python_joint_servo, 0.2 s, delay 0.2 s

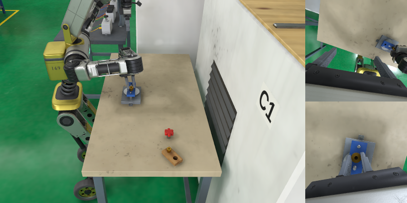R joints 100 14 -104 115 -88 95 -6, 337 -66 943, 9 -33 -94, -97 -25 0, 27. L joints 143 54 -107 104 -54 108 -128, 350 250 1206, 0 0 -100, 0 -100 0, 110. Torso joints 410. Base. Camera 244 -1372 1820, 14 78 -60, 99 -16 2
right.servo_j([1.751, 0.250, -1.823, 1.999, -1.536, 1.654, -0.107])
right.gripper.move(0.027)
left.servo_j([2.494, 0.943, -1.862, 1.817, -0.935, 1.893, -2.240])
left.gripper.move(0.110)
torso.move(0.410)
base.move(0.000, 0.000, 0.000)

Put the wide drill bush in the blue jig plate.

right.servo_j([1.729, 0.244, -1.844, 1.994, -1.564, 1.638, -0.101])
right.gripper.move(0.017)
